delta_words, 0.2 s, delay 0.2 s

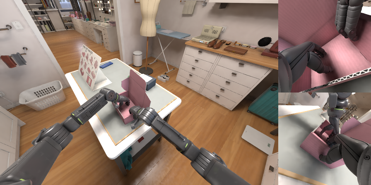R -38 558 378, -11 98 18, -53 -21 82, 20, tips 13 26 103, 18 59 105, 3 60 105, -10 62 102, -23 57 92. L -105 579 474, -1 100 -1, -74 -2 -68, 41, tips 13 -12 105, 18 -67 105, 4 -66 105, -11 -67 102, -23 -68 92. Base. Head 0 43. Camera 1403, 0 68 74, 100 0 0

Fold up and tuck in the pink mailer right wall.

R right 1 close 17t501513496i499489497m500493498r500498500l500497500 L left 2 down 6 near 1 tipnear 1 tipleft 1 close 1t500499500i501502500m499500501r500500500l500501500 B500500500
